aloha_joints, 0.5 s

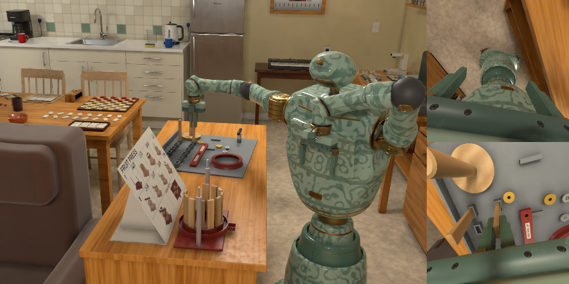R joints 102 120 -91 60 -125 109 52, 78 -791 117, 1 0 -100, -54 84 0, 9. L joints 147 24 -105 136 147 -78 121, 287 72 227, 0 0 -100, 0 -100 0, 110. Torso joints 252. Base. Camera 1534 828 832, -66 -67 -35, -72 70 2
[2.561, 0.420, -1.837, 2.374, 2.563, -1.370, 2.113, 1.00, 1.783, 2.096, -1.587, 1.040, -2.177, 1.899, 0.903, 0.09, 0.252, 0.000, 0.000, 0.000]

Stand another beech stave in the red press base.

[2.561, 0.421, -1.837, 2.374, 2.562, -1.370, 2.113, 1.00, 1.654, 2.119, -1.443, 1.074, -2.174, 1.979, 0.878, 0.00, 0.252, 0.000, 0.000, 0.000]
